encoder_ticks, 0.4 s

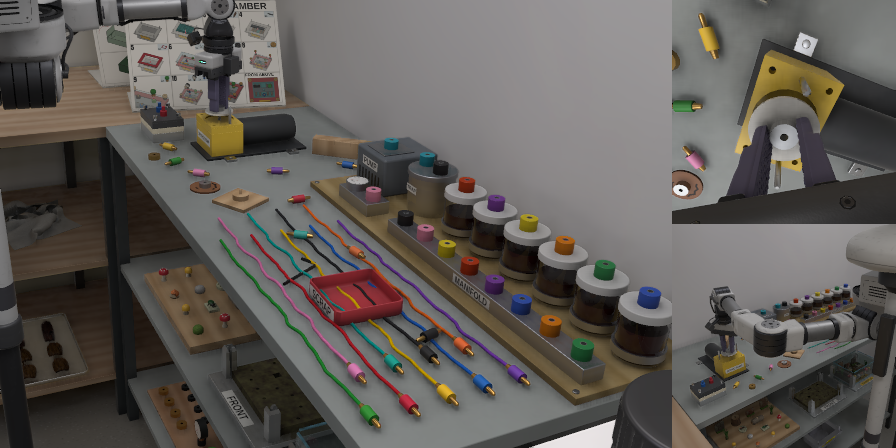R joints -74 93 86 96 86 94 -137, 719 231 108, 0 0 -100, 91 42 0, 23. Torso joints 655. Base. Camera -174 -1436 680, 54 73 -41, 82 -58 5
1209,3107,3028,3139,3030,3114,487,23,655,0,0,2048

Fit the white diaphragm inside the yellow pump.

1208,3095,3044,3142,3045,3100,487,18,655,0,0,2048
